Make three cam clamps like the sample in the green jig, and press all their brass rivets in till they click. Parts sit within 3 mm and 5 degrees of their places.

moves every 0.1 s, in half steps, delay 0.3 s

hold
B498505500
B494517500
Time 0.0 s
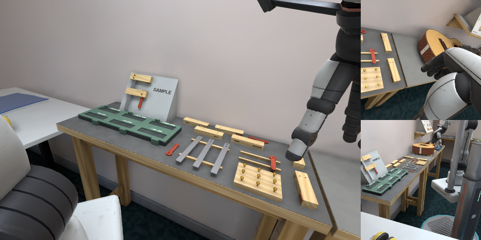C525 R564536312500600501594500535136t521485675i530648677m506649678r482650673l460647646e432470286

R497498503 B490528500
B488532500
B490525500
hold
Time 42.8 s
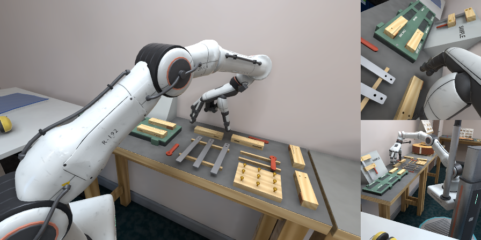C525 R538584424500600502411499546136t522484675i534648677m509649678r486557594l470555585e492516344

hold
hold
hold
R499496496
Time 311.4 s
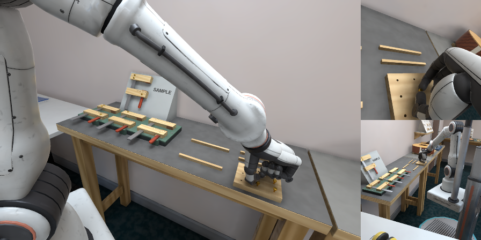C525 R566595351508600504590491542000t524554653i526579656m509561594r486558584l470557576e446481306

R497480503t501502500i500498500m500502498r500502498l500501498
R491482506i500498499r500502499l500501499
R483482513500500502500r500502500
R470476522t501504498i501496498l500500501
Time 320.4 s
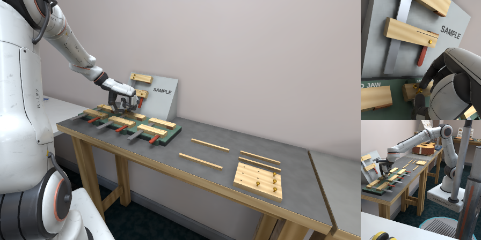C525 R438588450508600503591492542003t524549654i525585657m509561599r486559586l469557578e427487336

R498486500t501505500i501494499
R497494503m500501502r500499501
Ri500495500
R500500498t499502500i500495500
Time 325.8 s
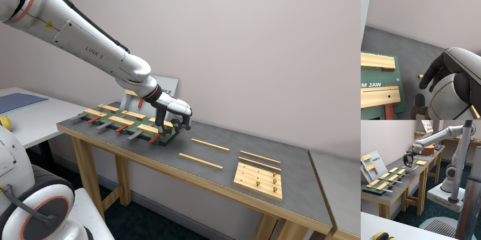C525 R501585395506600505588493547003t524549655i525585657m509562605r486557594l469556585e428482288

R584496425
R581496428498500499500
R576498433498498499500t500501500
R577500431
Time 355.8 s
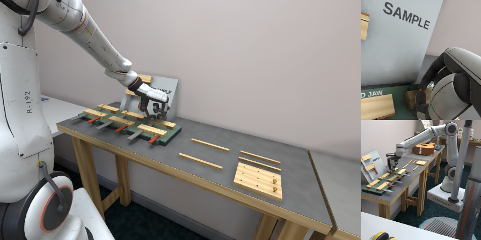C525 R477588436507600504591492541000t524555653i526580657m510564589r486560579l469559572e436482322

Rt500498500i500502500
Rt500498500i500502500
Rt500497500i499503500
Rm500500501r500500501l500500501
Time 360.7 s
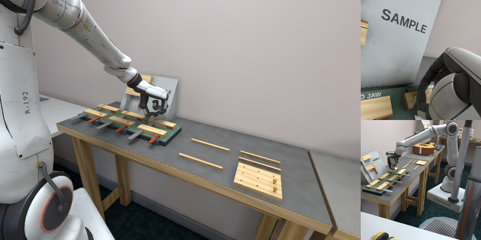C525 R476585436507600504591492542000t524557654i527573656m509564589r485561580l468559572e436482320

R549498450t500492500i499511500m500500510r500498508l501497510
R568498435t500493501m500500505l501498509
R583498421m500500503r500500503
R589498413m500499505r500500503
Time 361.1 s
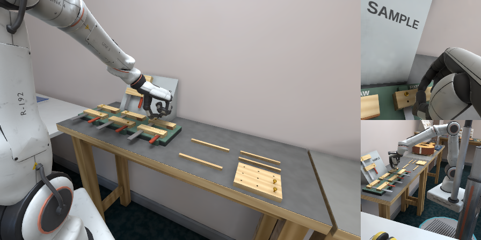C525 R482585431507600503591492542000t524555654i526578656m509561599r486559585l469557577e437482317

R593498410m500500503r500500503l501500501
R595498410m500500502r500500503
R595498410r500499502
R596498408r500499502
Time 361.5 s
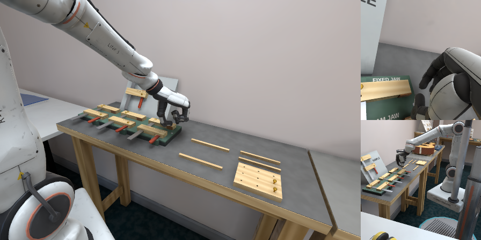C525 R501585414507600504590492542002t524549655i526585656m509561604r486558590l469556584e436480306

R596500408
R595498410
R596498408
R593498412
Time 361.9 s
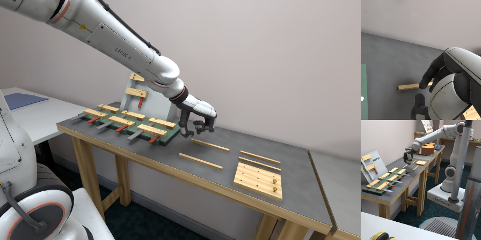C525 R522585395506600505590493542002t524549655i526585656m509561605r486557593l470556584e432481299

R591498413
R591498413
R591500413
R590502415
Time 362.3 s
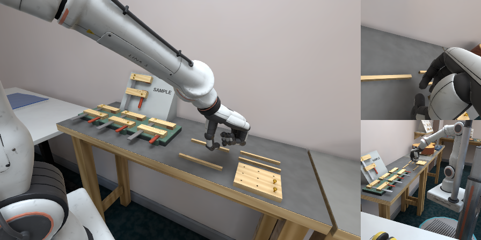C525 R543585375506600505590492542002t524549655i526585656m509561605r486557594l470556584e432481301

R589502418
R576504427
R561504439
R541504459
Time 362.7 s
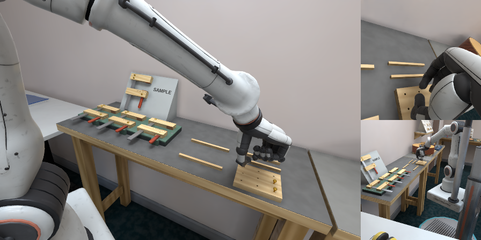C525 R563585357506600505590492542002t524549655i526585656m509561605r486557594l470556584e440481305

R529502474
R512500489
hold
hold
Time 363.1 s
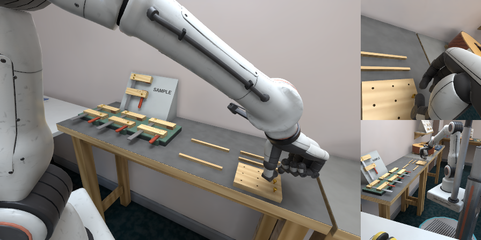C525 R575586345507600505591492542002t524549655i526585656m509561605r486557594l470556584e450482306

hold
hold
hold
hold
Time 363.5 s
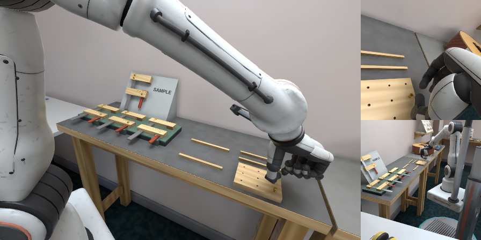C525 R576586344507600504591491542002t524549655i526585656m509561605r486557594l470556584e451482306

R499500502
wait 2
R498498499
hold
R498500500
R496506501500500498500
R497516503
R497522505501500498500
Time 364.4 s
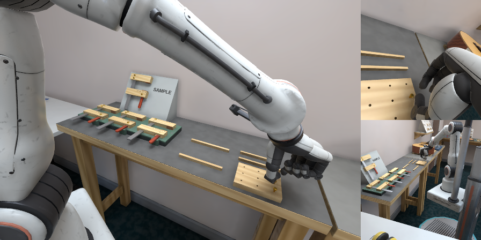C525 R576586345508600504591491542002t524549655i526585656m509561605r486557594l470556584e451482306

R497526505
R496526501
R498522500
R498514500
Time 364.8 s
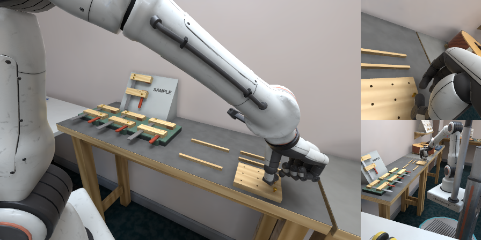C525 R576589345509600504590490542002t524549655i526585656m509561605r486557594l470556584e452482306

R498508500
hold
hold
Rt500503500i500497500
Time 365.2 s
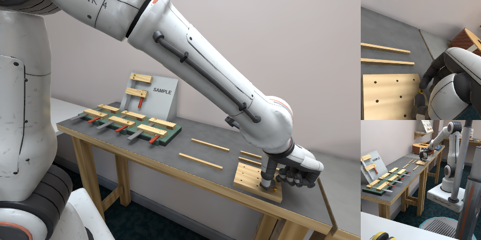C525 R576594346509599505590490541002t524550655i526585656m509561605r486557594l470556584e454483307

Rt500504500i500496500
hold
Ri500496500
Rt500499500i500499499
Rt501502499i501496498m500500497r500500497l500500498
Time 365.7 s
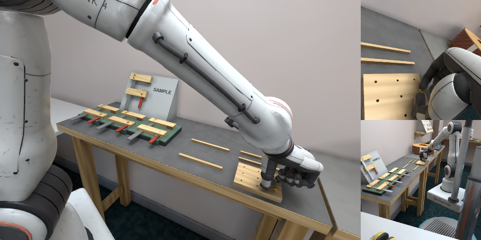C525 R575594346509599505590490541000t524553654i526582657m509561605r486557594l470556584e454483307

Rt501506497i501493496m500499495r500500496l501500496
Rt501507497r500500496
Rt501508497i501493497m500500495r500500496l501501496
Rm500500495r500500496l501501496
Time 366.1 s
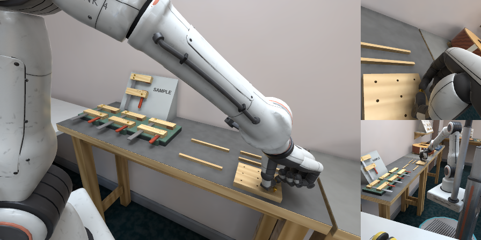C525 R576595346509599505590490542000t524553653i526581656m509561603r486557592l470556583e454483307

Rr500501496
Ri501493497m500500496r500501496l500501497
Rm500500496r500501496l500501497
R498498500
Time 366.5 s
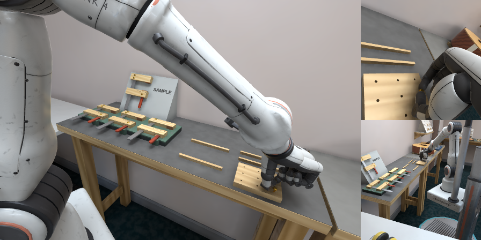C525 R575595346509599505590490541000t524554653i526580656m509561597r486557587l470557578e454483307

R498494499m500501496r499501497l500501497
R498486499
R500480498m500502498r499502498l500501498
R496478501m500502498r500502498l500501499
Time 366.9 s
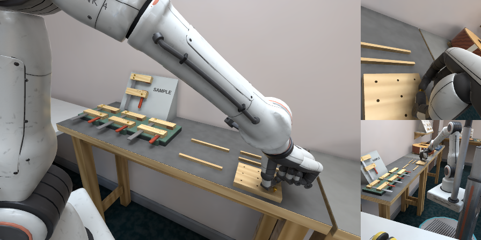C525 R575595346509599505590490541000t524554653i526580656m510561593r486558583l470558575e454483307

R489482507
R482482517
R470478526
R456470538
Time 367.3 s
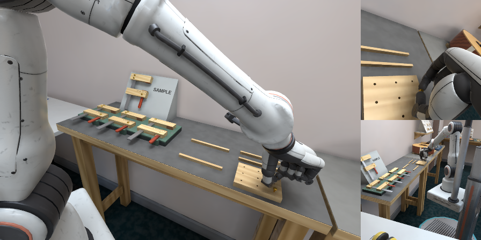C525 R575591346509599505590490541000t524554653i526580656m510563589r486560580l469559573e452482306

R442466550
R432468558
R427474564
R424484567
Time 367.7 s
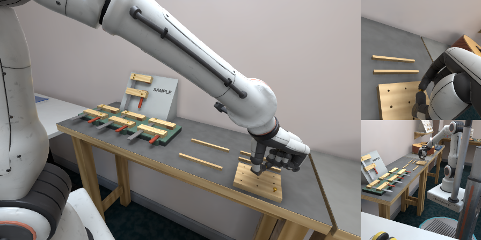C525 R567586353509599505590490541000t524554653i526580656m510564589r486560580l469559572e445481306

R421492570499500504500
R417498573
R417500573
R419500572
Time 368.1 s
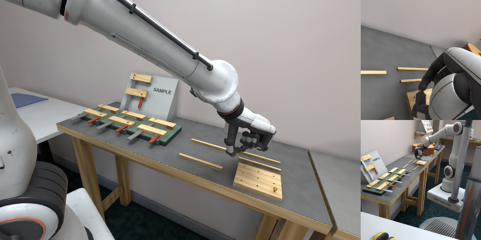C525 R548581369509599504591490541000t524554653i526580656m510564589r486560580l469559572e431481301

R419502572501498504500
R417502573
R419502570
R419502570
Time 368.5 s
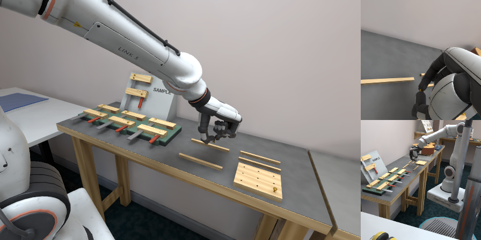C525 R533581382509600503591490541000t524554653i526580656m510564589r486560580l469559572e428481298

R421502570
R419502570
R419502570
R421502570
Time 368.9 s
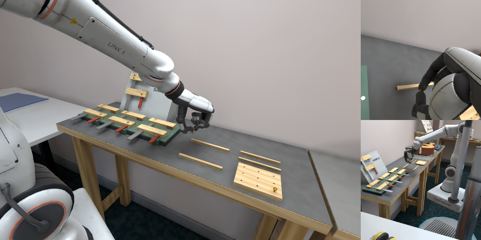C525 R515581398509600503591491541000t524554653i526580656m510564589r486560580l469559572e430481296

R421504570
R419506570
R422510567
R430512559
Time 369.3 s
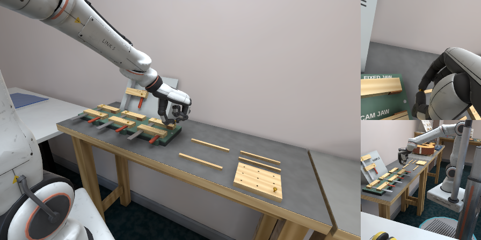C525 R497581413509600503591491541000t524554653i526580656m510564589r486560580l469559572e434480300

R440514550
R456512538
R471508524
R483504515
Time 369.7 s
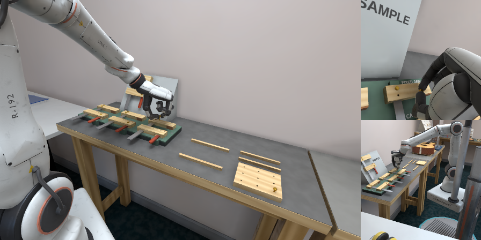C525 R480583428509600503591491541000t524554653i526580656m510564589r486560580l469559572e436481311

hold
hold
R500498498
R500498498
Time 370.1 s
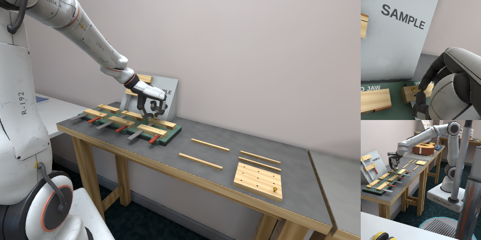C525 R475585433508600503591492542000t524554653i526580656m510564589r486560580l469559572e436482318

hold
hold
R503498495
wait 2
R501498498
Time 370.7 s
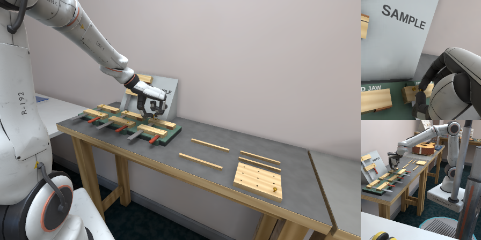C525 R474585433507600503591492542000t524554653i526580656m510564589r486560580l469559572e436482317

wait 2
R501500498
R501502498
R501504498
R501506498
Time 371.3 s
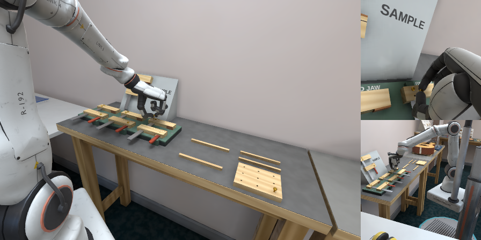C525 R475585432507600503591492542000t524554653i526580656m510564589r486560580l469559572e436482317

R501506498
R501504498
hold
R500500498
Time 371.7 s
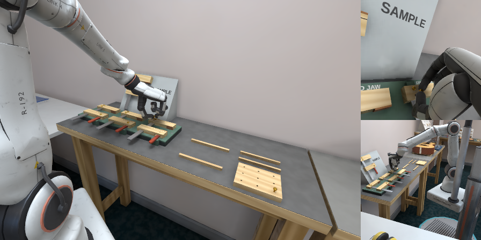C525 R475586432507600503590492542000t524554653i526580656m510564589r486560580l469559572e436482317

R500502498
hold
R501502498
hold
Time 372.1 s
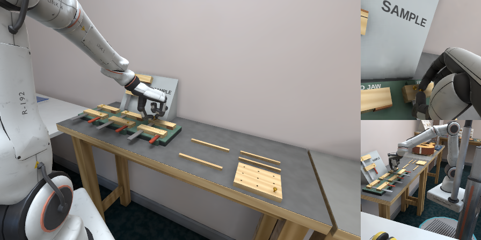C525 R475587433507600503591492542000t524554653i526580656m510564589r486560580l469559572e436482318

R501502498
hold
R501502498
R500504498
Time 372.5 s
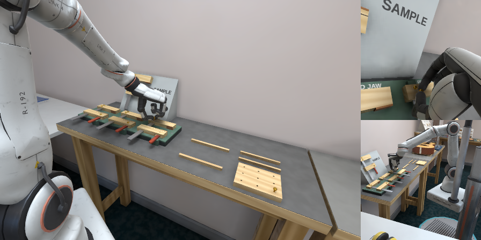C525 R475588432507600503591492542000t524554653i526580656m510564589r486560580l469559572e436482318

hold
R501496498
hold
hold
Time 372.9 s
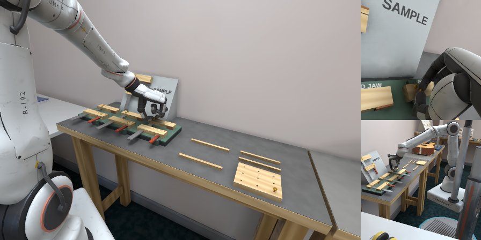C525 R475588433507600503591492542000t524554653i526580656m510564589r486560580l469559572e436482318

hold
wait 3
R500500498
hold
R501502498
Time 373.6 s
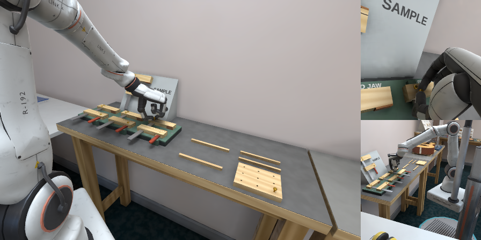C525 R475588432507600503591492542000t524554653i526580656m510564589r486560580l469559572e436482318

hold
hold
R500498498
Rt502507498r499501499
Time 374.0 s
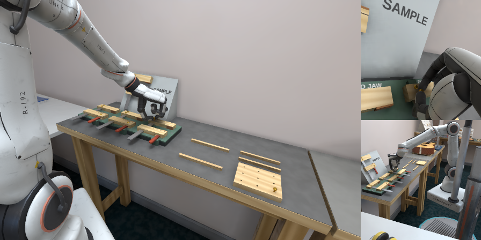C525 R475588432508600503591492542000t524554653i526580656m510564589r486560580l469559572e436482318

hold
R501500498
hold
hold
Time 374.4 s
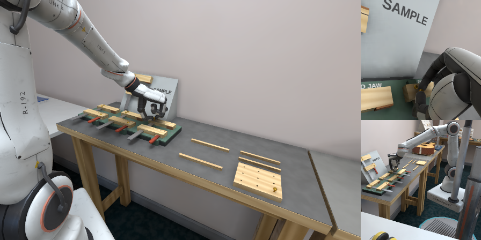C525 R475588432507600503591492542000t524554653i526580656m510564589r486560580l469559572e436482318

Rt501504499i501495498
Rt500501500i500499500
Rt500499500i500501500
Rt500498500i500502500
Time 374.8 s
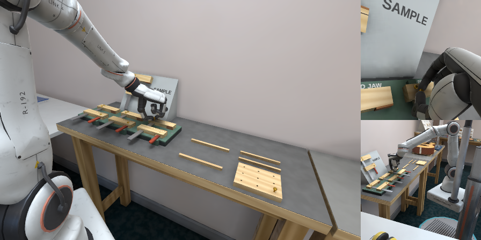C525 R475588432507600503591492542000t525554654i526580656m510564589r485561579l469560572e436482318

Rt500498500
Rt500497500i499502500
Ri499503500
Rm500500501r500500501l500500501
